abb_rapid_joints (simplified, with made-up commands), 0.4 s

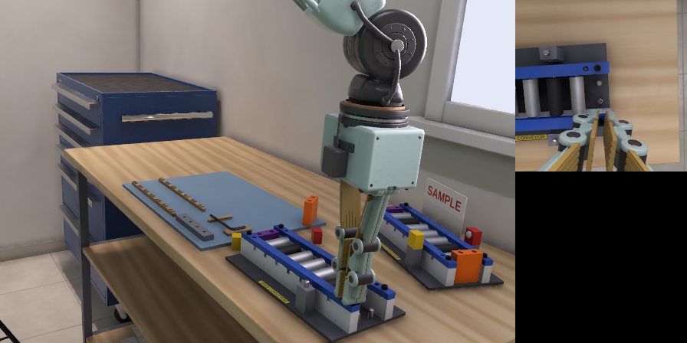R joints 29 69 60 0 51 163, 920 -487 78, -1 1 -100, -21 -98 -1, 8. Torso joints 264. Base. Camera 421 -951 429, 55 79 -27, 83 -56 6
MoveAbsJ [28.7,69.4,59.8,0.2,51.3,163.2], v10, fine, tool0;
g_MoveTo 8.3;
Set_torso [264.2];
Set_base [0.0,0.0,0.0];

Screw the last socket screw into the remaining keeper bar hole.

MoveAbsJ [28.8,69.3,60.2,0.3,50.7,168.7], v10, fine, tool0;
g_MoveTo 23.3;
Set_base [0.0,0.1,0.0];
